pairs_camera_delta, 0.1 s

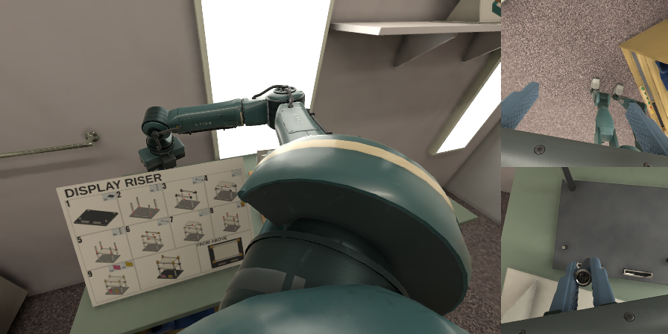R -269 19 630, -23 59 77, 73 -42 54, 16. L -495 348 -8, 0 78 62, 44 -56 71, 110. Base. Head -64 38. Camera 568, 0 -78 -62

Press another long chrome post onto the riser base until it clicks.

R: position x=-40 y=+19 z=-4 rotation rx=+0.0 ry=-0.7 rz=+0.1 grip=-16 | L: position x=+0 y=+0 z=+0 | base forward=+0 left=+0 turn_left=+0.0
